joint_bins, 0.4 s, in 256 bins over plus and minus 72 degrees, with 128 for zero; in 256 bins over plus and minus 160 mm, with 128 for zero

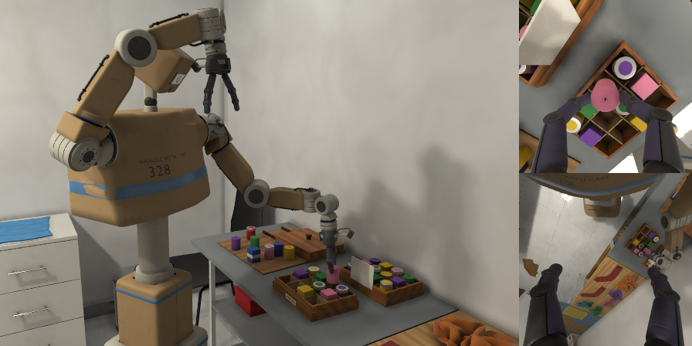R joints 161 -19 -125 52 58 104 -157, 239 57 709, 14 0 -99, 0 100 0, 126, tips 0 -74 146, 0 74 147. L joints 28 15 20 61 -40 -83 118, 461 435 126, 14 3 -99, 21 -98 0, 37, tips 0 27 146, 0 -27 146. Torso joints 680. Base. Camera 947 -972 781, -48 85 -21, 87 50 1

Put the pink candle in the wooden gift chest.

128 128 128 128 128 128 128 255 128 128 128 128 128 128 130 134 111 106 138 151 128 46 128 128 128 128 128 128 127 128 128 128
